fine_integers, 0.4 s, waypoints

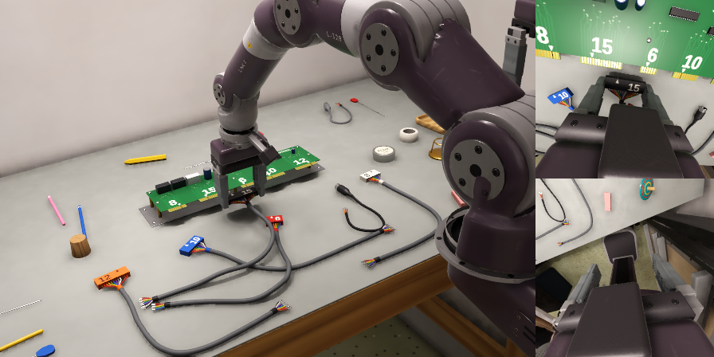R 336 -98 273, 0 0 -100, 0 -100 0, 94. L 583 338 43, 13 2 -99, 16 -99 1, 67. Base. Camera -337 560 585, 84 -25 -48, -32 -94 -7
33625,-9755,27272,31412,-1,-28,9400,58299,33751,4270,-31196,-2524,-2096,6680,0,0,0

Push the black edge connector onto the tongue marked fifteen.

33642,-9757,27260,31412,-1,-12,9400,58203,37556,4164,-31080,-2829,-2120,5679,6,3,1
